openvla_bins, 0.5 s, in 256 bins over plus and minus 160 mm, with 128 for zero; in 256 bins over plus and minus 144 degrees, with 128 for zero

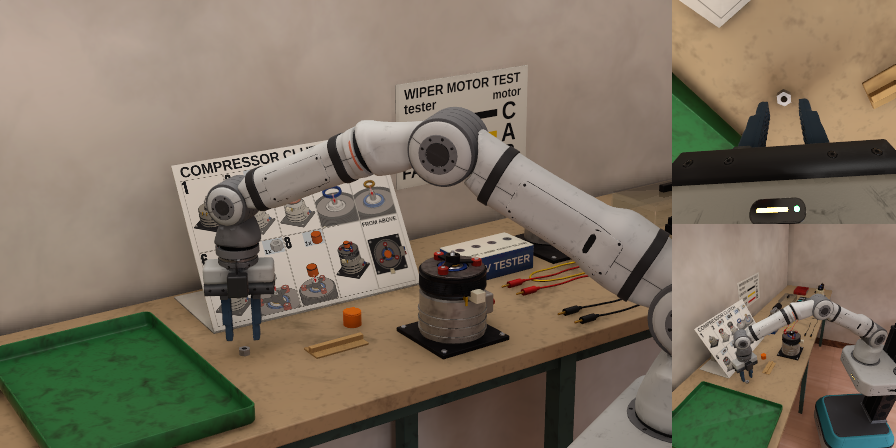R -151 176 1817, 3 95 31, 100 -4 0, 32. Base. Camera 781, -3 -95 -32

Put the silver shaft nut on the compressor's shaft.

129 147 134 128 125 127 75 128 128 128
